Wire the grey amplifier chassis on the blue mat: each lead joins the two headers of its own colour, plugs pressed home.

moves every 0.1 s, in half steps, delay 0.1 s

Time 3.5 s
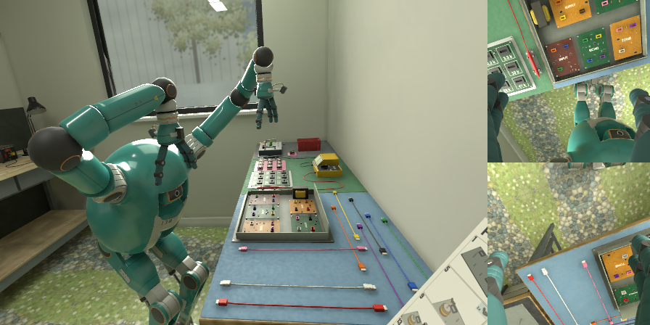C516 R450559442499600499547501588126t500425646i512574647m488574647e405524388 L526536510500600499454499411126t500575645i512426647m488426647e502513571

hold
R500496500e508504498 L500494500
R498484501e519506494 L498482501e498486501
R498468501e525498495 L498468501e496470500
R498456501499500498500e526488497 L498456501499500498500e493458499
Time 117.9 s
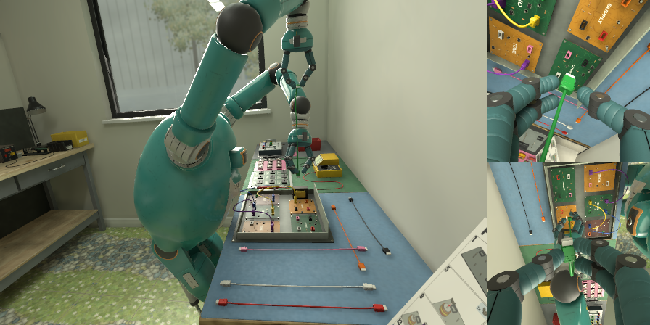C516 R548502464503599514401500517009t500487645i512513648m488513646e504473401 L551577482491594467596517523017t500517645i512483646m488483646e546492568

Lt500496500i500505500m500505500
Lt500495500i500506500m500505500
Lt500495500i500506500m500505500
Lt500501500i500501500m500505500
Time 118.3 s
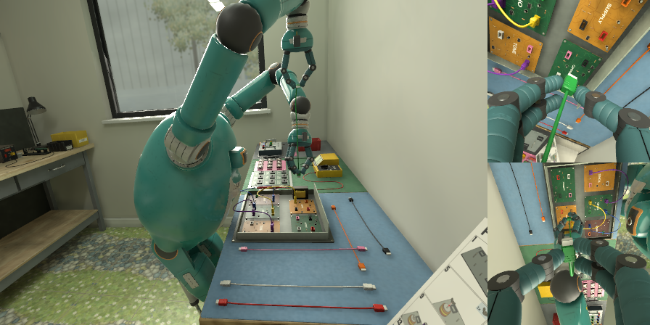C516 R548502464503599514401500517009t500487645i512513648m488513646e504473401 L551577482491594467596517523009t500513646i512487647m488488647e546492568

Lt500501500m500505500
Lm500506500
Lt500496499i500504499m500501500
Lt500492497i500507498m500503498
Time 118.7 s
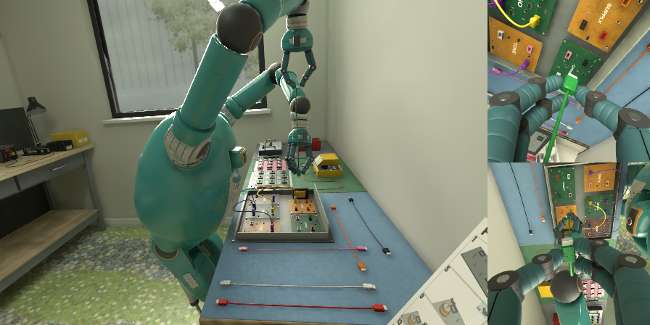C516 R548502464503599514401500517009t500487645i512513648m488513646e504473401 L551577482491594467596517523007t500514646i512487647m488493647e546492568

Lt500488495i500511496m500505496
Lt500488494i500512495m500506496
Lt500489495i500513495m500505498
Lt500490496
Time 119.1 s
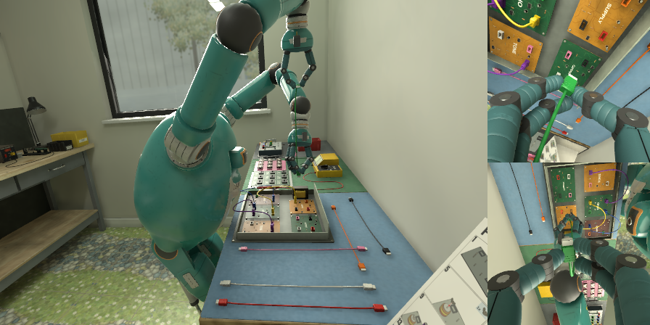C516 R548502464503599514401500517009t500487645i512513648m488513646e504473401 L551577482491594467596517523001t500510644i512487648m488498643e546492568

Lt500490496i500513495
hold
hold
R498518485506500499500 L501486511
R498540469515500498500 L504472523
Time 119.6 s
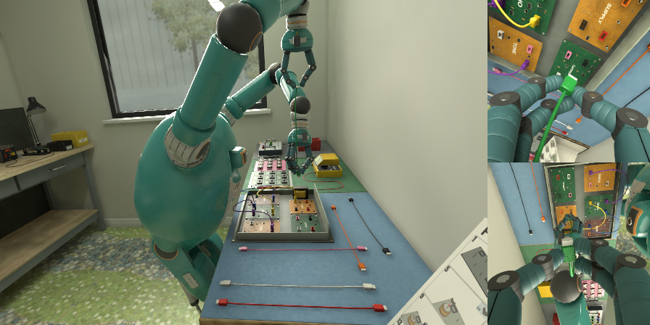C516 R548502464503599514401500517009t500487645i512513648m488513646e504473401 L551577482491594467596517523000t500510645i512487648m488499644e546492568

R498556455526498497500e485558409 L505460529501498502500
R497568451534498495500 L505452534502498503500
R499588450543498494500 L508444539500500504500
R497602458551498492500 L508434542501500506500
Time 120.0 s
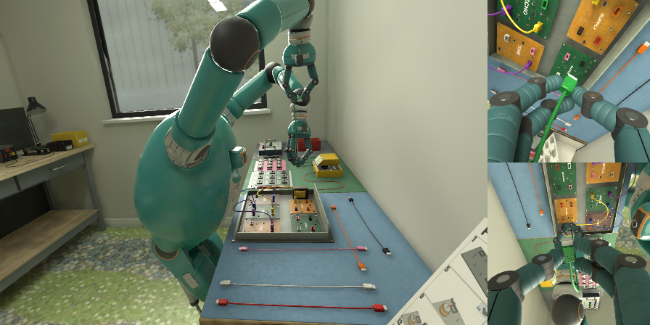C516 R547514456505595531401500516009t500487645i512513648m488513646e500484383 L552569488490594467595518524000t500510645i512487648m488499644e542490576

R500608475555498492500 L508422539503498505500
R503608494558496492500 L508412535503498505500
R506606515561496493500 L508406526502498508500e474478515
R508602530560496491500 L507406517502500508500
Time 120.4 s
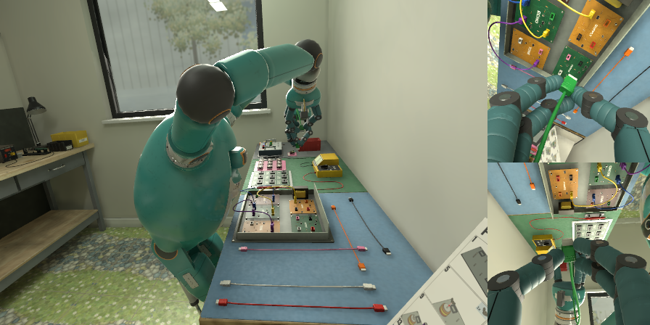C516 R547537451509574566401500514009t500487645i512513648m488513646e487504364 L554552496487594468594522525000t500510645i512487648m488499644e536488585

R509594541556498493500 L506410503503500505500
R511588547554498494500 L503418494503498505500
R513582555552498494500e558568501 L503424485503498505500
R514580561547498494500e566594504 L502430478503498505500
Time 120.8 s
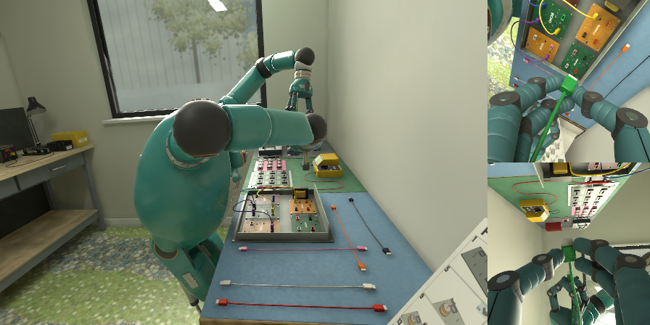C516 R548557460510540591401499511009t500487645i512513648m488513646e487517359 L555533498483593469593526526000t500510645i512487648m488499644e533483583

R513572559541500495500e563616510 L501436477
R510562554536502495500e546618513 L499444478499500503500
R508548546528502496500 L498456480
R506534538517500497500t500511495m500491496 L499462482501500502500
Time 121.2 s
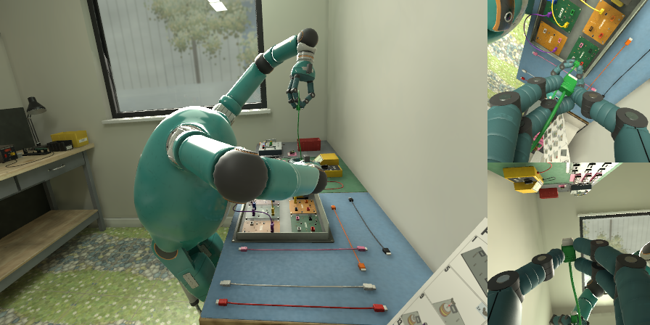C516 R551572473510509599401499510009t500487645i512513648m488513646e501540361 L555519493480593470592528527000t500510645i512487648m488499644e533479576

R502524524510500497500t500505498i500495499m500496499 L500476488
R500510509503500498500t500499500i500501500m500501500
Rt500498500i500502500m500502500
R500500500t500497500i500503500m500503500
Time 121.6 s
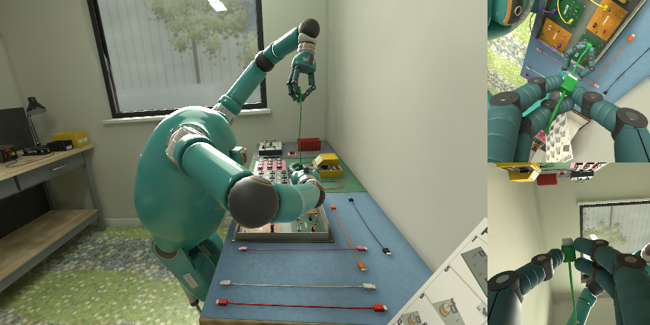C516 R551577479510500599401500510010t500486645i512513648m488514647e504551364 L554513491479593470592529527000t500510645i512487648m488499644e532477572

Rt500497500i500504500m500504500
Rt500492500i500510499m500508500
Rt500490500i500511499m500510500
Ri500509499
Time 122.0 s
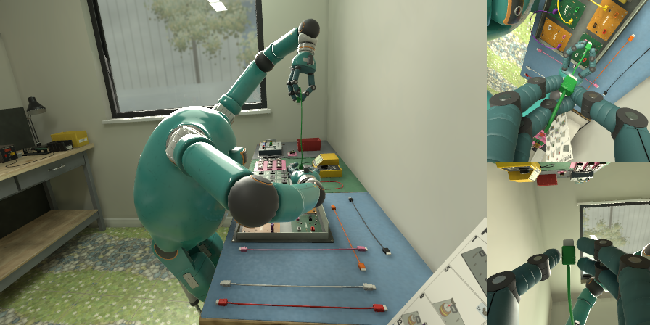C516 R551577479510500599401500510019t500482646i512518648m488518647e504551364 L554513491479593470592529527000t500510645i512487648m488499644e532477572

Rt500495500
Ri500501499
hold
hold
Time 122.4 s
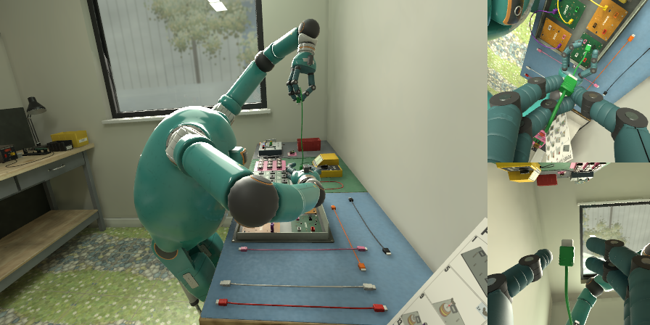C516 R551577479510500599401500510035t500473646i512526647m488526647e504551364 L554513491479593470592529527000t500510645i512487648m488499644e532477572

hold
R501500497
R500498496495500503500
R500496496488500507500
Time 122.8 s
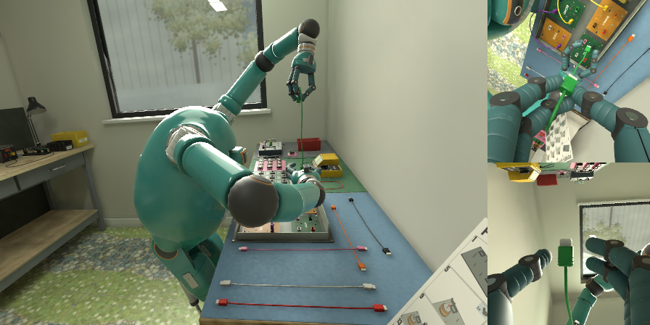C516 R551577479510500599401500510035t500473646i512526646m488526647e504551364 L554513491479593470592529527000t500510645i512487648m488499644e532477572

R498492497480500509500
R499490494472498511500
R500488491465498515500
R499488489461500520500e507400512
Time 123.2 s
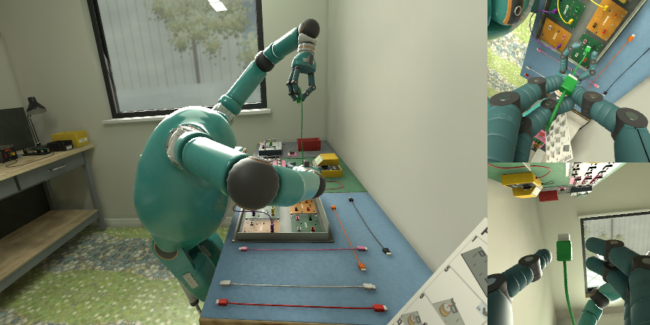C516 R551576477509515598401495510035t500473646i512526646m488526647e505539364 L554513491479593470592529527000t500510645i512487648m488499644e532477572

R499488489456500523500e506396519
R499486489450500526500e514398533
R501486490450500529500e517402538
R503490489451502528500e520412548 Le499498498
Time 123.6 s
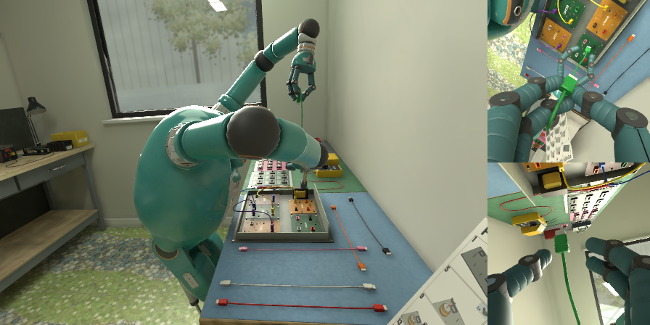C516 R551574474504547588402483514035t500473646i512526646m488526647e507517368 L554513491479593470592529527000t500510645i512487648m488499644e532477572

R504486491457500525500e521418553
R502490492463500523500
R501488493470502520500
R500492491476502514500
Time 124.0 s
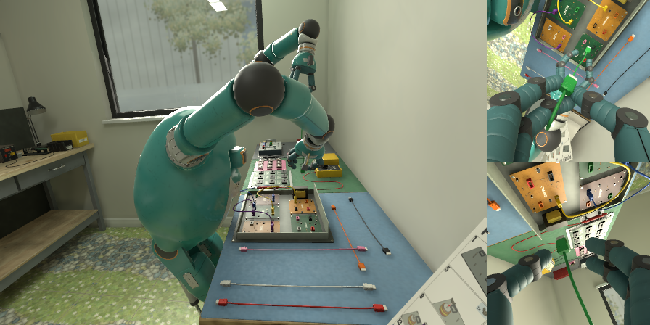C516 R551572472493572569407470522035t500473646i512526646m488526647e511500379 L554513491479593470592529527000t500510645i512487648m488499644e532477572

R499494494484500509500
hold
hold
hold
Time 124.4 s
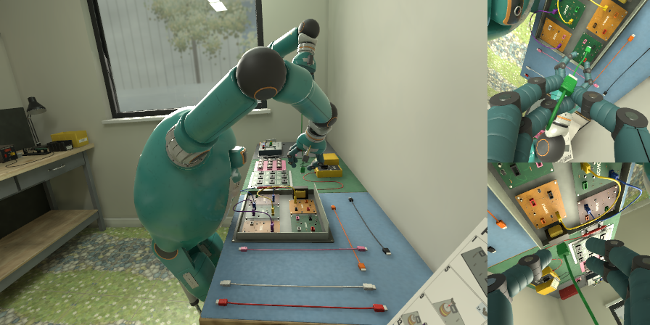C516 R551571470488579560410466527035t500473646i512526646m488526647e513495383 L554513491479593470592529527000t500510645i512487648m488499644e532477572

R507500512501500497500t500505500i500495500m500495500
R512500525501502493500
R512504530501502493500t500505500m500495500
R511508528502500495500t500501500i500499500m500499500
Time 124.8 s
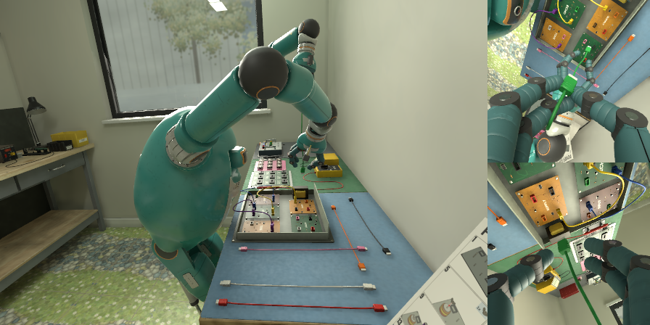C516 R553571472490579560409468527029t500476646i512523646m488523647e514495385 L554513491479593470592529527000t500510645i512487648m488499644e532477572

R509516520501500497500t500505498i500497499m500497499
R504518511t500502500i500498500m500498500
R500516504t500504499i500497499m500497499
R499512503t500507498i500495499m500494499
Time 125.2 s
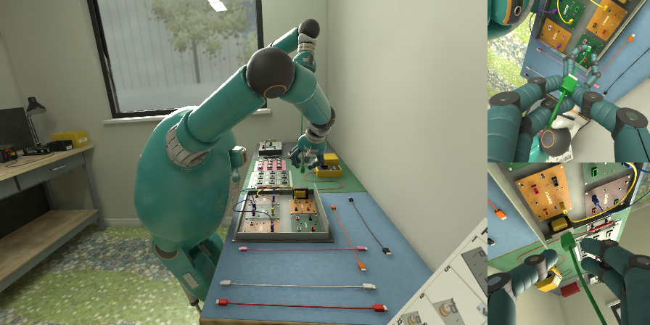C516 R555574477492579560408471527022t500480645i512520646m488520646e518495388 L555513491479593470592529527000t500510645i512487648m488499644e532477572

Rt500499500i500501500m500501500
Rt500497501i500501501m500501501
Rt500500502i500498501m500498501
hold
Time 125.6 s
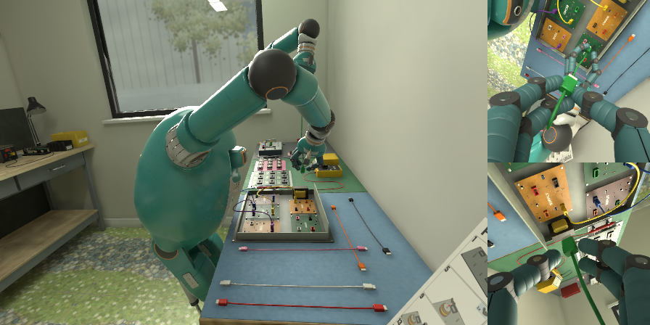C516 R555575477492579560408470527019t500482644i512519646m488518646e518496389 L554513491479593470592529527000t500510645i512487648m488499644e532477572

Rt500504500i500495500m500495500
Rt500505500i500495500m500495500
Rt500505500i500495500m500495500
Rt500505500i500495500m500495500
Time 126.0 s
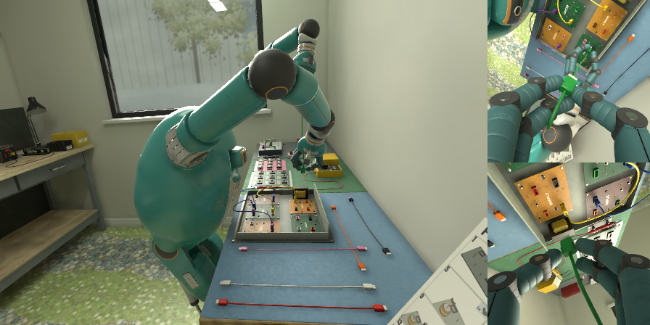C516 R555575477492579560408470527012t500485645i512514646m488514647e518496389 L554513491479593470592529527000t500510645i512487648m488499644e532477572

Rt500500499i500500499m500495500
Rt500499500m500495500
Rm500495500
Rt500502499i500498499m500499499
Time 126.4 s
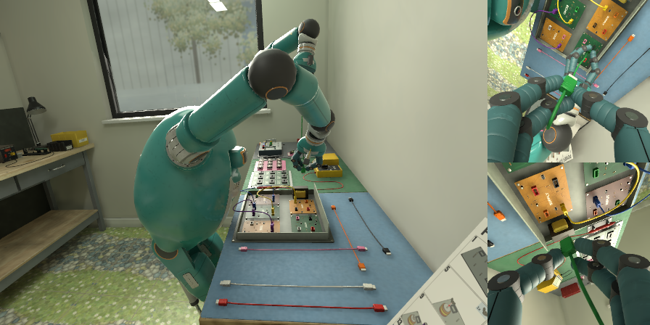C516 R555575477492579560408470527008t500486646i512514647m488509647e518496389 L554513491479593470592529527000t500510645i512487648m488499644e532477572

Rt500507497i500495499m500497498
Rt500512495i500491497m500495496
Rt500512495i500490497m500494497
Rt500509496i500489496
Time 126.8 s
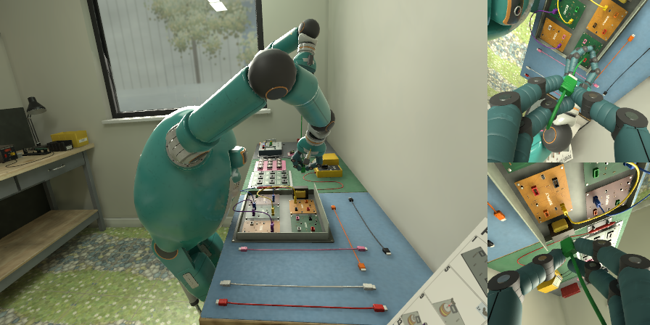C516 R555575477492579560408470527003t500489645i512514646m488505645e518496389 L554513491479593470592529527000t500510645i512487648m488499644e532477572

hold
Rt500507497i500487495
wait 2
R487506510498490501500t500515493i500481492m500493497 L495516516499508498500t500482491i500519492m500507496
R473512518495476503500t500525485i500473486m500485491 L489534534500516496500t500472483i500528486m500515491
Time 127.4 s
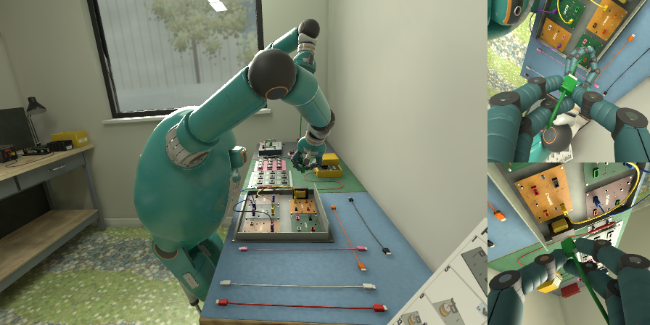C516 R555575477492579560408470527000t500490644i512514647m488501643e518496389 L554513491479593470592529527000t500510645i512487648m488499644e532477572

R466516526492466502500t500527483i500471485m500484490 L485548547499524494500t500470481i500530485m500516490
R465516527490460503500t500528481i500472486m500485491 L481558557497534490500t500471481i500531484
R460518527488452502500m500487493 L477570566494546490500m500513492
R459518530485446502500t500527482m500488493e542504570 L473580570493556488500
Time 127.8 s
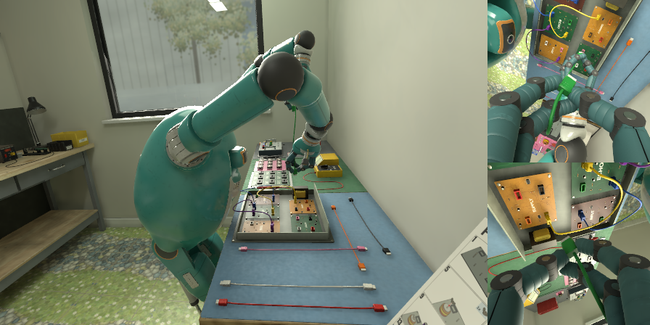C516 R547578482477582552405469507000t500492643i512514647m488496641e524498395 L551523500479594473597524510000t500507644i512485648m488503641e532482582

R458520531485442502500e541502580 L472586571489562485500e485546571
R457522534484438500500t500526483 L471588570488564486500e480548571
R458524531485438497500 L468590564486566487500e481550564
R459530530485438495500 L467592560484568488500e478550558
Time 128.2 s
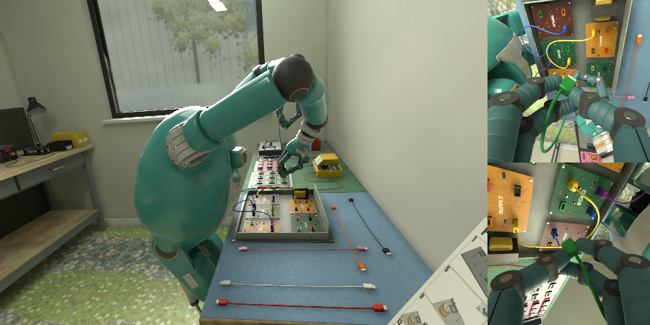C516 R538583488458587528411467469000t500493643i512515647m488496641e533498412 L545542516478594476593513465000t500507643i512485648m488504641e529492598

R462538526485440495500 L467596555483568491500
R464544525487442494500 L464598550483566494500
R471548521489446493500 L463596544484560495500
R477554516489454493500 L463594540485554497500
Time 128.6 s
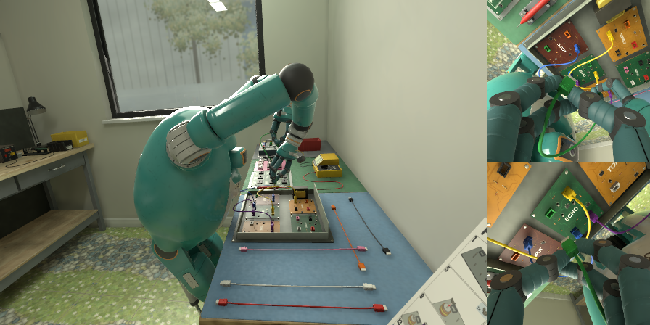C516 R530591493456590498432465436000t500493643i512515647m488496641e538501432 L538563528473593477564500424000t500507643i512485648m488504641e525504610

R487556510494470494500 L467584530487546498500
R493554504498484497500 L472572523490536499500
R498544501 L478558515493524499500e500514504
R500532500 L484542512496516500500
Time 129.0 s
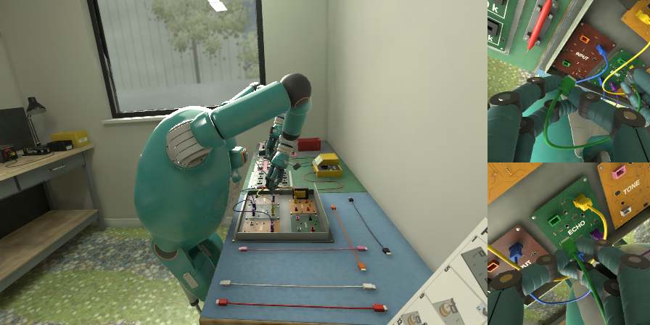C516 R526602495462591482448463423000t500493643i512515647m488496641e540507445 L530582535466592479534491406000t500507643i512485648m488504641e523512615

R500518500 L490522506
L497508502500502500500
L500500500
hold
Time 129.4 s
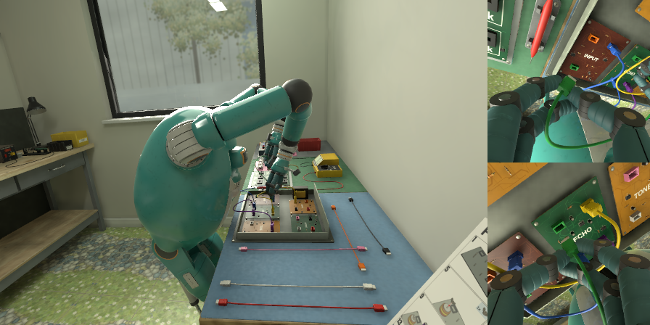C516 R526607495462591482449463422000t500493643i512515647m488496641e541510446 L528588537465591479527489404000t500507643i512485648m488504641e523513615

R500500500
R502508499495500498500
R503516501487498498500
R503520501487498498500
R502520499492500498500
